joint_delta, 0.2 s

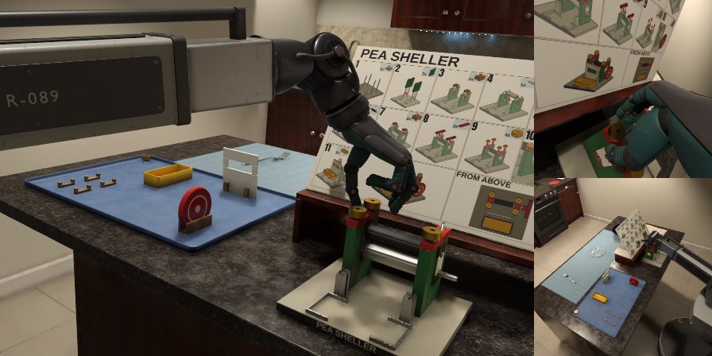R joints 8 96 101 -24 -67 43, 709 -153 142, 1 1 -100, 67 -74 0, 42, tips 13 18 123, 24 75 123, 6 75 123, -8 31 78, -18 32 71. Torso joints 701. Base. Camera 89 -548 381, 67 69 -29, 73 -68 7

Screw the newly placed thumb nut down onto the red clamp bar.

R536501485650573226501t502501500i500499500m500500500r500500499l501500500 B500500500
